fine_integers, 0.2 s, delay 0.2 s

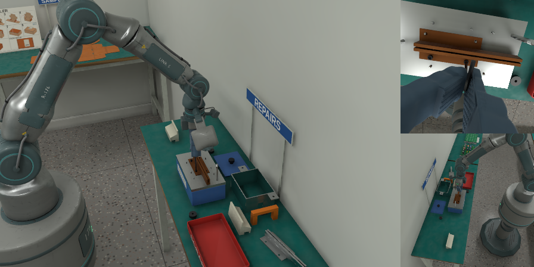R 534 155 163, -2 0 -100, 3 -100 0, 3. Base. Camera 438 -901 898, 9 84 -53, 99 -13 -3
53376,15457,16320,31378,520,-273,274,0,0,0

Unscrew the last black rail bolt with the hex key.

53369,15446,16858,31242,-2994,-299,14,2,1,0
